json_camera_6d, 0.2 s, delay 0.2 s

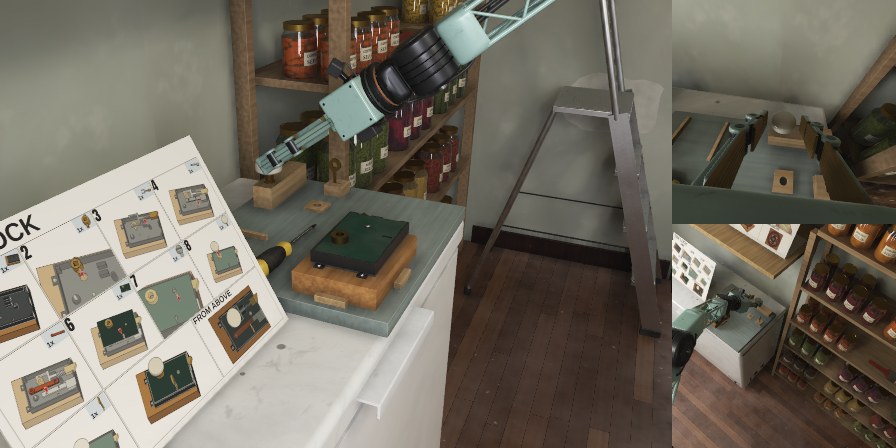R -106 -130 1264, -74 39 55, 41 -40 82, 65. Camera 559, 0 -90 -43
{"arm": {"position": [-0.106, -0.130, 1.264], "rotation": [-0.539, -0.832, -0.134, 0.409, -0.398, 0.821], "gripper": 0.065}}

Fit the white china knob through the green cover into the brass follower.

{"arm": {"position": [-0.121, -0.116, 1.278], "rotation": [-0.535, -0.834, -0.137, 0.409, -0.397, 0.822], "gripper": 0.065}}
